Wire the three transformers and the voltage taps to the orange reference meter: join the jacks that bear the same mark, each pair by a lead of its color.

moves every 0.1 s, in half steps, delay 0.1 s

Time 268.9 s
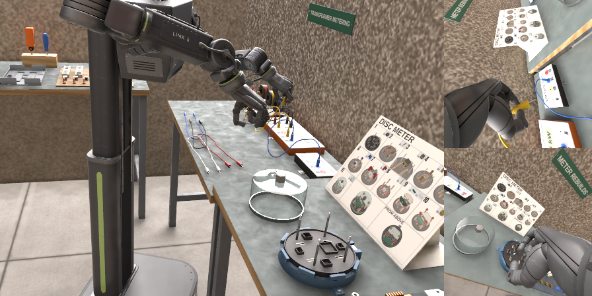C524 R528595495500600500600500502012t514522591i514557592m505537562r492534555l482533550e438527469 L573620639537586535423507564002t515472590i515453592m505462553r492464547l481465542e497597699

hold
hold
hold
hold
hold
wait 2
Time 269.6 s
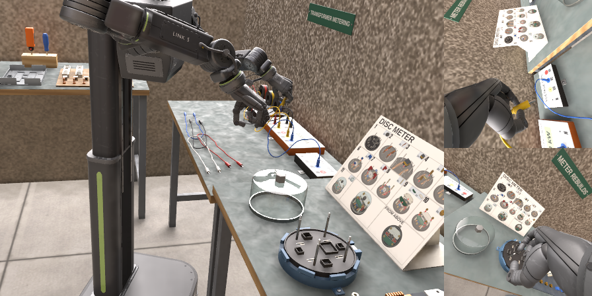C524 R528595495500600500600500502012t514522591i514557592m505537562r492534555l482533550e438527469 L573620639537586535423507564002t515472590i515453592m505462553r492464547l481465542e498597699

hold
L509502495506504496500
L520508489513510491500
L535520481518518484500
L546534477523524479500
L552548473524526476500t500491496i502508495l500500501
L554558472525528474500t500490495i502510494
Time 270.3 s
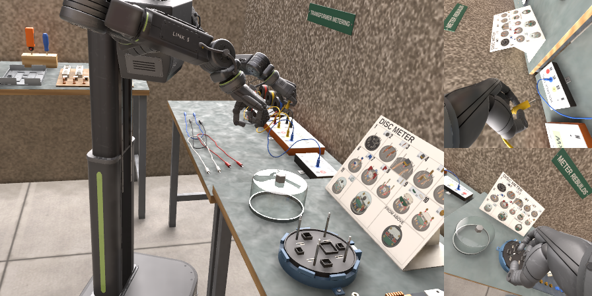C524 R528595495500600500600500502012t514522591i514557592m505537562r492534555l482533550e438527469 L579623636546579540429506570002t515472590i515453592m505462553r492464547l481465542e500599696

L554564472524528471500t500488494i502511493
L554568474522528471500t501487494i501513492
L554570474521528468500t503485493i501514491
L554572474519528467500t503484491i501515489
L554576474519530467500i502515489
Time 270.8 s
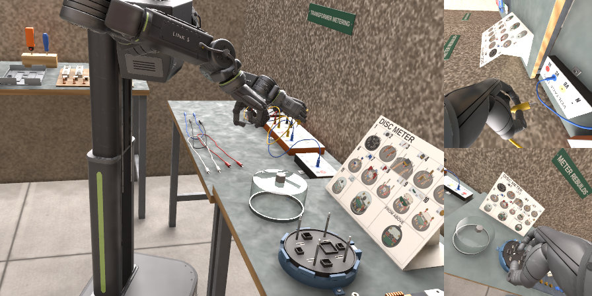C524 R528595495500600500600500502012t514522591i514557592m505537562r492534555l482533550e438527469 L592636630569560541446505584001t514471590i517453592m505462553r492464547l481465543e501605689

L553580476517528468500
L545590479514524474500t503484492
L532600484509518480500
L515596491505512489500
L502584496
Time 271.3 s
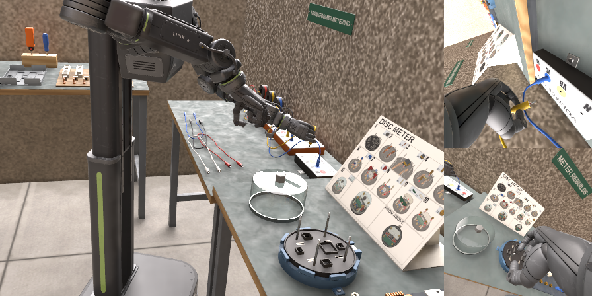C524 R528595495500600500600500502012t514522591i514557592m505537562r492534555l482533550e438527469 L604653625586539532463505593001t514471590i516453592m505462553r492464547l481465543e500615674

L497554501
L499530502
L508508506t503489495i502511493
L516502507t502493497i501507496l501500499
L523500508
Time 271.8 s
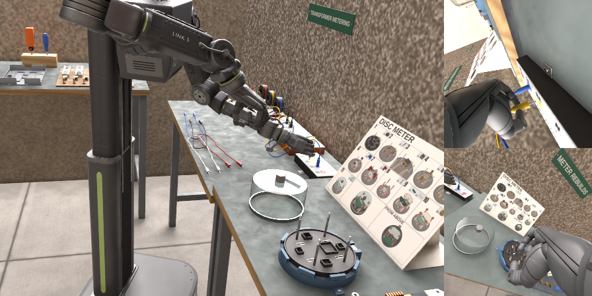C524 R528595495500600500600500502012t514522591i514557592m505537562r492534555l482533550e438527469 L605664624588537530466504594001t514471590i516453592m505462553r492464547l481465543e495622661

L523498508
L515498507t501493497
L503498503
L495496502
L489496499
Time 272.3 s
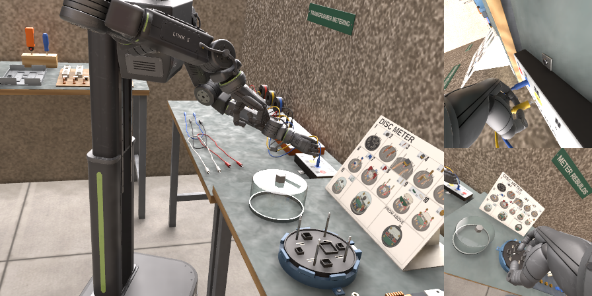C524 R528595495500600500600500502012t514522591i514557592m505537562r492534555l482533550e438527469 L609664625588537530466504594002t515472590i516453592m505462553r492464547l482465542e498621659

L491498500
hold
hold
L497498501
hold
hold
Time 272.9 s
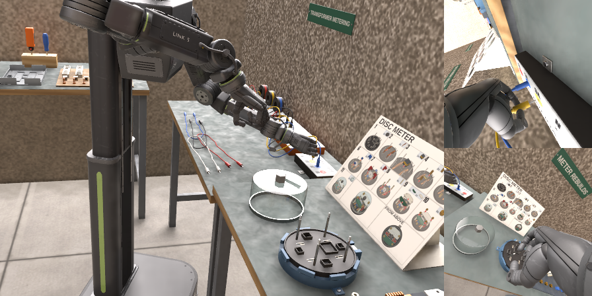C524 R528595495500600500600500502012t514522591i514557592m505537562r492534555l482533550e438527469 L608664625588537530466504594002t515472590i516453592m505462553r492464547l482465542e497621660

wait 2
L498498504
hold
L498502504
L498504504
L499508502
